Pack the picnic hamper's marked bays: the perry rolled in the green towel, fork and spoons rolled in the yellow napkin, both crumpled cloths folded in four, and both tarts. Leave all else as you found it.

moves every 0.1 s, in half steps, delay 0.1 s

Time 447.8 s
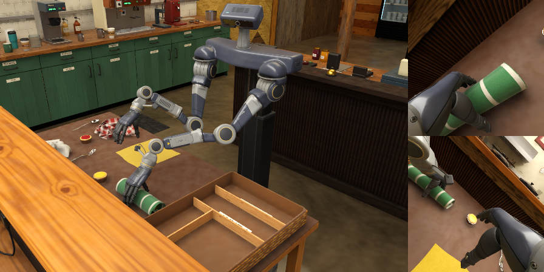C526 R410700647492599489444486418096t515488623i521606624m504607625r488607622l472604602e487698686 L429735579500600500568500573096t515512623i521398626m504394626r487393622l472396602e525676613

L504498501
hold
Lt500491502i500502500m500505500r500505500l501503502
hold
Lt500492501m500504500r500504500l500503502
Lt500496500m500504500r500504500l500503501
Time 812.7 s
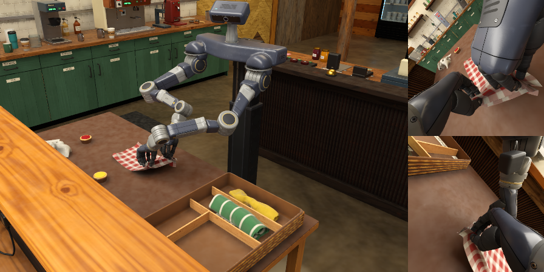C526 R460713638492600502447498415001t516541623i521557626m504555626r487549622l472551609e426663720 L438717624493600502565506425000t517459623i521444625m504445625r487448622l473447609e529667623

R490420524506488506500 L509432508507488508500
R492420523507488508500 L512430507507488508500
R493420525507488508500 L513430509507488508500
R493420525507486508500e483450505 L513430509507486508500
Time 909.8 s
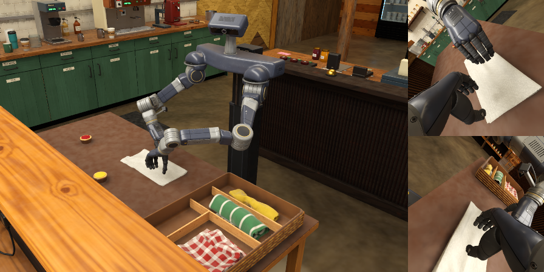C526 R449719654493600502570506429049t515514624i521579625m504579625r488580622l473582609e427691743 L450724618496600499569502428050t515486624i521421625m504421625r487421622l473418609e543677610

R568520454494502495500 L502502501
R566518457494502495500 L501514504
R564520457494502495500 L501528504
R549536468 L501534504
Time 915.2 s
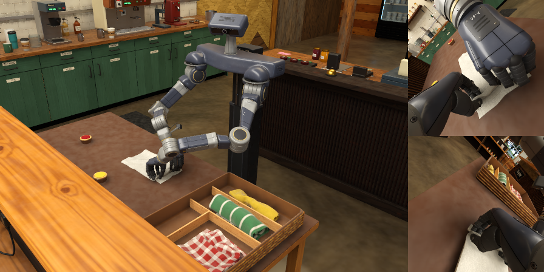C526 R468736642498600498569500428000t516541622i521557625m504557624r487555622l472555609e435699734 L448736621496600499569502428000t517461623i523446625m504446625r487450622l472449609e541682613

R495450510i499486495 L493450511
R491442513 L491442513i497515494e488470489
R491444513m500493498l500499500 L489444514t502475489r500501500l500501500e486468489
R494464508 L494462508
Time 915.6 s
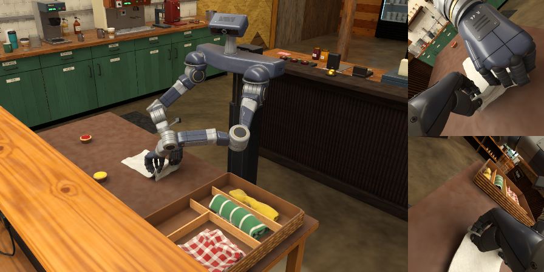C526 R466725644498600497569500428000t516541622i521556625m504556624r487554623l472555609e431695734 L446725623496600499569502428000t516461623i521445625m503447625r487451622l472449609e540676610

R499486504 Li499516494
R501498502t502523490i499486494m501493497r501497499 L501498502
Li500517493m501508496r500501499l500501500
Rl500499500 Lt503474489
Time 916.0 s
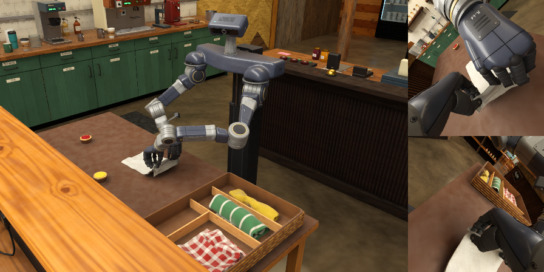C526 R465722644498600497569500428000t516541623i521556625m504556625r487554623l472554609e431694734 L445722623496600499569502428000t516461623i519445626m503447625r487451622l472450609e539675610

Rt502524489i499485494 Lr500501500
Lt502474488
R501500502 L500500500i499518493m501509496r500501500
Rm500492497
hold
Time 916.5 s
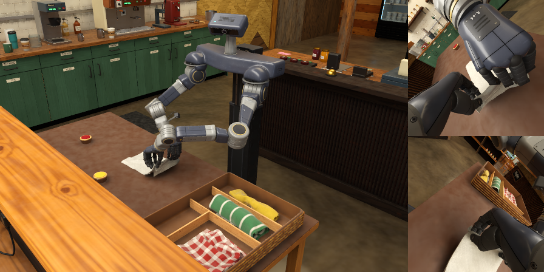C526 R465722644498600497569500428000t516541623i521557625m504556625r487553623l472553609e431694734 L445722623496600499569502428000t516460624i521445626m503447625r487453622l473451609e539675610

R501498502 L501498502t502473488i499518492
Rr500497499 Lm501509496
R502486499 L502486499498500501500
R505458494499500502500 L505458494497500503500
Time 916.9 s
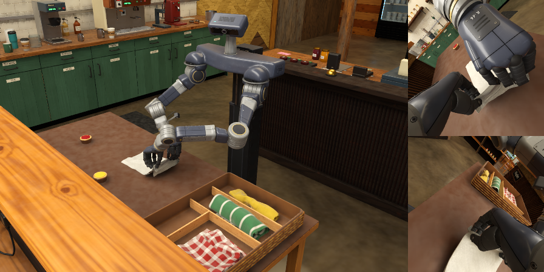C526 R465722644498600498569500428000t516541623i521557625m504555625r487553622l472553609e431694734 L445722623496600499569502427000t515460624i518445626m503447626r487453622l473451609e539675610

R508434491495500506500 L507434489497500503500i502519492
R509426489495500506500e481460472 L509426487497500503500
R509426489495500504500e481456470 L507424488495500506500
R509426489495500504500e484456469 L507426488495500506500
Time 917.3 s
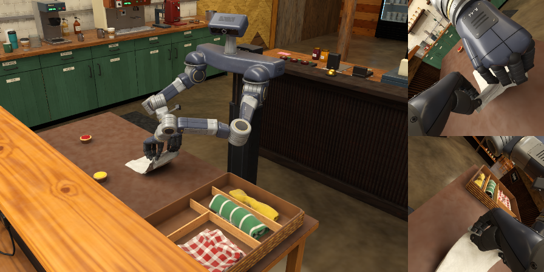C526 R466708642494600495569500428000t516541623i521557625m504555625r487552623l472553609e427688729 L446708621494600496569502427000t515460624i516445626m503447626r487453622l473451609e540670608

R512428484497500503500 L509430483495500504500
R520436469497500503500t503524489 L518436469495500504500e513464488
R525442459495500504500 L527442456497500503500e519468488
R528444454495500506500 L529444451497500505500e520472490
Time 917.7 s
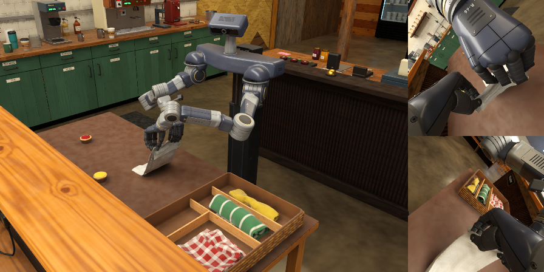C526 R469693636492599492569500428000t516541623i521557625m504555625r487553623l472553609e425678720 L449693615490599492569501427000t515460624i516445626m503447626r487453622l473451609e543663605

R530444453495500506500i499484494 L527444452495500506500
R530444455495500504500 L527442452495500504500
R528448456495500504500l500499500 L528448454497500503500
R528460454 L527462452497500503500
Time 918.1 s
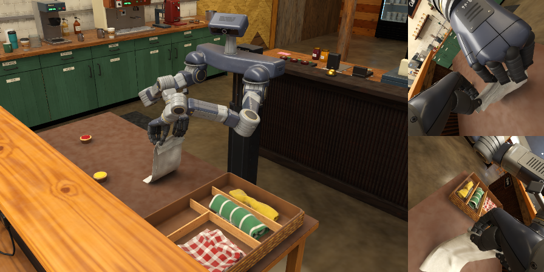C526 R475680625488599489569500428000t515541623i520556626m503555625r487553623l472553609e428668708 L455680604487599490568501427000t515460624i516445626m503447626r487453622l473451609e547656603

R529472451497502503500t503525488 L529472451
R531476451 L529476450499500502500e511482497
R529476451496500501500e530468462 L529476450497500503500e513478494
R530474453496500501500 L531474451
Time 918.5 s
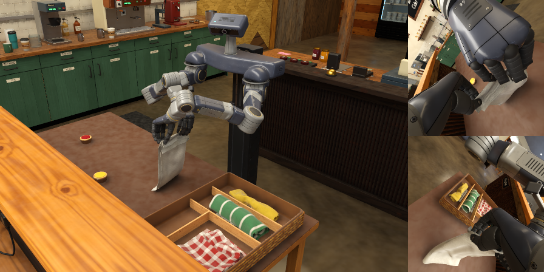C526 R481674614486598487569500428000t515541623i520556626m503555625r487553623l472552609e434660698 L461674593485598488568502427000t515460624i516445626m503447626r487453622l473451609e550652602

R526478463497500503500 L526478461498498501500
R513490481 L513490479
L503498495498500501500
hold
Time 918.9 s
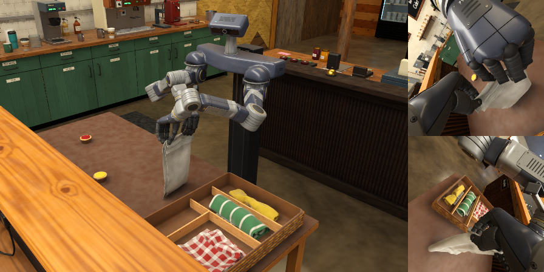C526 R486670606485598486569500428000t515541623i520556626m503555625r487553623l472552609e440654691 L466670585484598487569502427000t515460624i516445626m503447626r487453622l473451609e552649602

hold
hold
R501500504 L499500502
R501490504e499492502 L499492502e496488499
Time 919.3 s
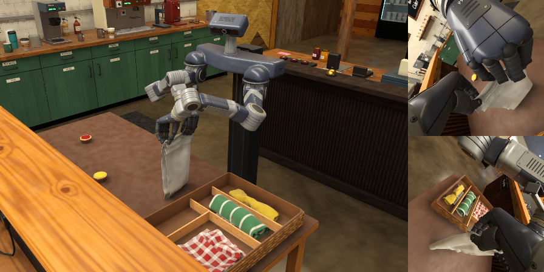C526 R485670607485598486569500428000t515541623i520556626m503555625r487553623l472552609e440654691 L466670586484598487569501427000t515460624i516445626m503447626r487453622l473451609e552649602

R499476504e499476502 L499476502e494476502
R497464505e499464502 L499462502e494464502
R499454504e500456500 L499454504e494454502
R499448504e502454499 L499448504e494452500
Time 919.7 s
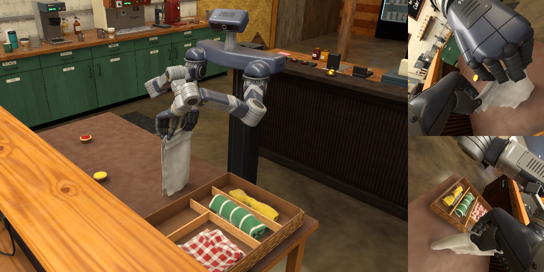C526 R485663606485598486569500428000t515541623i520556626m503555625r487553623l472552609e440649691 L465664586484598487569501427000t515460624i516445626m503447626r487453622l473451609e552644602

R499452504e500456500 L499452502e492454500
R499458504e500462500 L499458502e492460500
R499468502e499468502 L499468502e494468500
R499466502e499466502 L499468502e494468500
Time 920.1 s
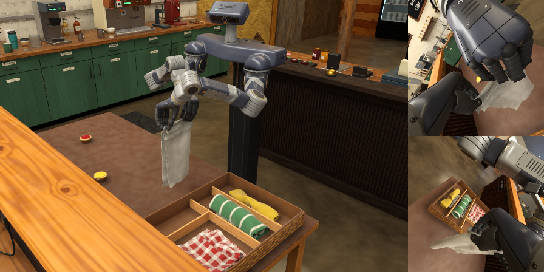C526 R485653607485598486569500428000t515541623i520556626m503555625r487553623l472552609e440639691 L466653586484598487569501427000t515460624i516445626m503447626r487453622l473451609e552634602

R499466504e501468502 L499466502e494464500
R500464506e499466502 L499462502e492462502
R499462504e501462502 L499460504e496460499
R499464504e499464502 L499466504e496460501
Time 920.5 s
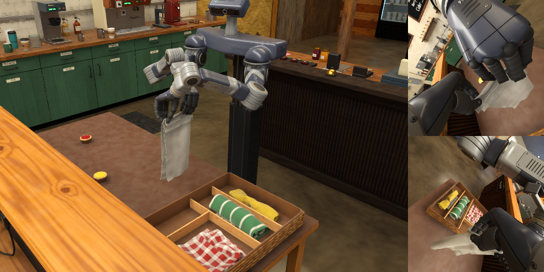C526 R485645606485598486569500428000t515541623i520556626m503555625r487553623l472552609e440631691 L466645585484598487569501427000t515460624i516445626m503447626r487453622l473451609e552626602

R499478504e499474502 L499478502e496472501
hold
L499500502
hold
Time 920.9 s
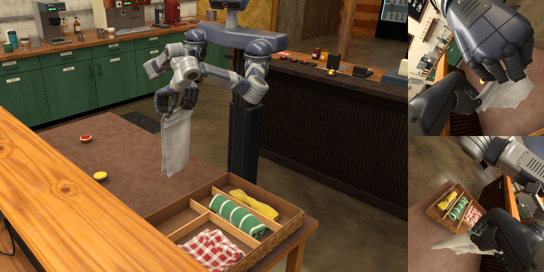C526 R485641606485598486569500428000t515541623i520556626m503555625r487553623l472552609e440625691 L466641586484598487569501427000t515460624i516445626m503447626r487453622l473451609e552619602

R499498504
hold
hold
hold
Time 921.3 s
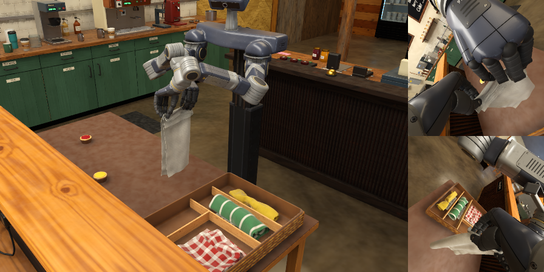C526 R485641606485598486569500428000t515541623i520556626m503555625r487553623l472552609e440625691 L466641585484598487569501427000t515460624i516445626m503447626r487453622l473451609e552620602

hold
hold
hold
hold
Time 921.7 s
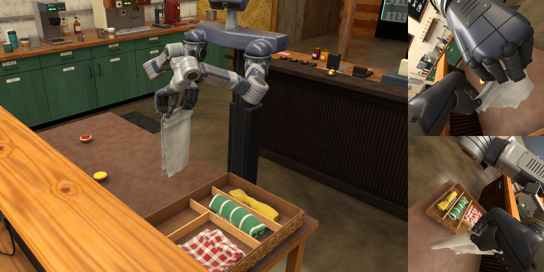C526 R485641606485598486569500428000t515541623i520556626m503555625r487553623l472552609e440625691 L466641585484598487569501427000t515460624i516445626m503447626r487453622l473451609e552620602

hold
hold
hold
B502505500
B506513500
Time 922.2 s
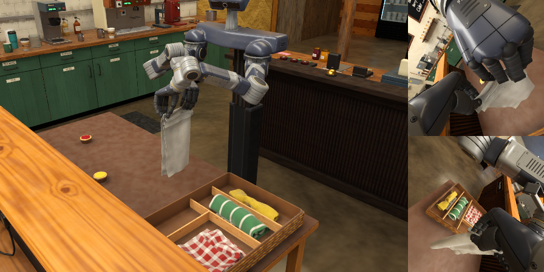C526 R485641606485598486569500428000t515541623i520556626m503555625r487553623l472552609e440625691 L466641585484598487569501427000t515460624i516445626m503447626r487453622l473451609e552620602

B510522500
B514530500
B518537500
B521543500
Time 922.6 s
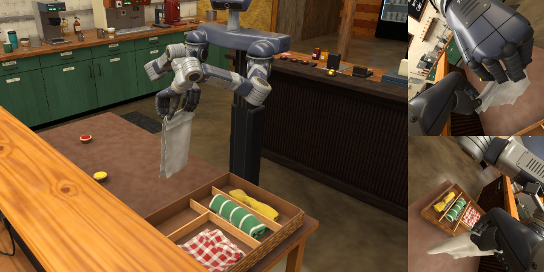C526 R488640598486598485569499428000t515541623i520556626m503555625r487553623l472552609e444625682 L468641578485598486569501427000t515460624i516445626m503447626r487453622l473451609e556620592

B522548500
B524553499
B526556499
B527558500
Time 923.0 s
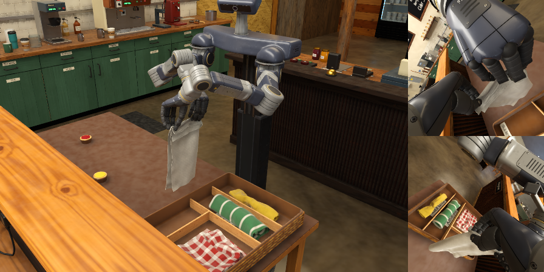C526 R497641576485598486569500428000t515541623i520556626m503555625r487553623l472552609e452625660 L477641555484598487569501427000t515460624i516445626m503447626r487453622l473451609e564620570

B527558500
B527558500
B526556500
B525553500
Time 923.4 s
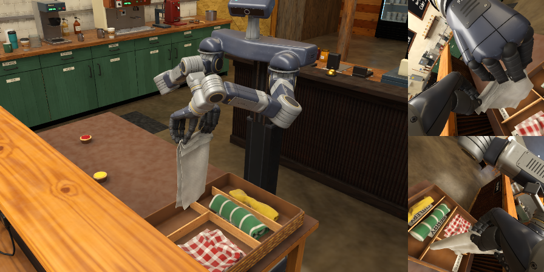C526 R509641545485598486569500428000t515541623i520556626m503555625r487553623l472552609e465625627 L489641524484598487569501427000t515460624i516445626m503447626r487453622l473451609e577620537

B523549499
B520543499
B517537500
B514530500
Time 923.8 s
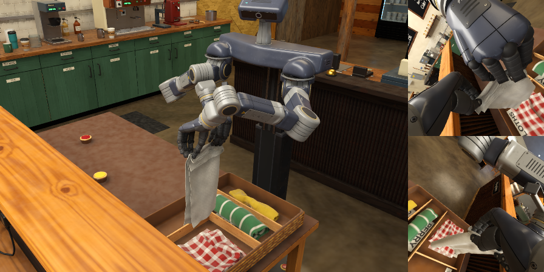C526 R516641525485598486569500427000t515541623i520556626m503555625r487553623l472552609e470625611 L496641504484598487568501427000t515460624i516445626m503447626r487453622l473451609e583620521

B511522500
B507514500
hold
hold
